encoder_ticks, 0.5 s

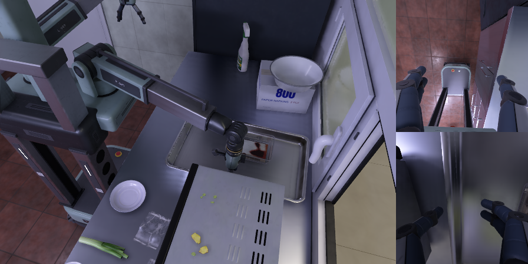R joints 105 84 233 -4 -83 -105, -139 -798 857, -7 0 -100, 100 0 -7, 69, tips 0 -44 144, 12 43 145, -12 43 145. L joints -26 107 166 0 -108 116, 552 -75 1100, 0 0 -100, 0 -100 0, 126, tips 0 75 145, 12 -74 147, -12 -74 147. Torso joints 658. Camera -733 -853 1776, 64 20 -74, 28 -96 -2
3246,3006,233,2005,1103,853,69,0,-44,144,12,43,145,-12,43,145,1754,3271,166,2048,825,3366,126,0,75,145,12,-74,147,-12,-74,147,658

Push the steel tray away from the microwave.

3245,2992,234,2005,1118,856,69,0,-44,144,12,43,145,-12,42,145,1754,3271,166,2048,825,3366,126,0,75,145,12,-74,147,-12,-74,147,658
